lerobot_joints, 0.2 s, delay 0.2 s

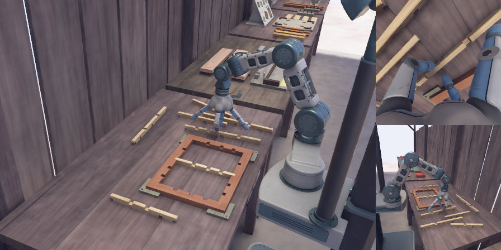R joints 77 -75 24 101 0 55 -106, 492 -174 55, 0 0 -100, -25 97 0, 30, tips 0 -24 158, 124 0 138, 0 25 157, -124 0 138. Torso joints 537. Base. Camera -117 1122 876, 44 -74 -50, -85 -53 4
{"j1.pos": 76.6, "j2.pos": -74.6, "j3.pos": 24.0, "j4.pos": 101.4, "j5.pos": -0.4, "j6.pos": 54.7, "j7.pos": -106.5, "grip.pos": 19, "thumb_x.pos": 0.0, "thumb_y.pos": -24.2, "thumb_z.pos": 157.5, "index_x.pos": 123.7, "index_y.pos": 0.0, "index_z.pos": 138.4, "middle_x.pos": 0.0, "middle_y.pos": 24.8, "middle_z.pos": 157.1, "ring_x.pos": -123.8, "ring_y.pos": 0.0, "ring_z.pos": 138.2, "t1.pos": 536.7, "forward.pos": 0.0, "left.pos": 0.0, "turn_left.pos": 0.0}

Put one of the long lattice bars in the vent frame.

{"j1.pos": 76.7, "j2.pos": -74.9, "j3.pos": 24.5, "j4.pos": 102.0, "j5.pos": -0.1, "j6.pos": 53.4, "j7.pos": -106.4, "grip.pos": 17, "thumb_x.pos": 0.0, "thumb_y.pos": -21.6, "thumb_z.pos": 157.6, "index_x.pos": 124.2, "index_y.pos": 0.0, "index_z.pos": 137.9, "middle_x.pos": 0.0, "middle_y.pos": 22.8, "middle_z.pos": 157.1, "ring_x.pos": -124.1, "ring_y.pos": 0.0, "ring_z.pos": 137.9, "t1.pos": 536.6, "forward.pos": 0.1, "left.pos": 0.0, "turn_left.pos": 0.0}
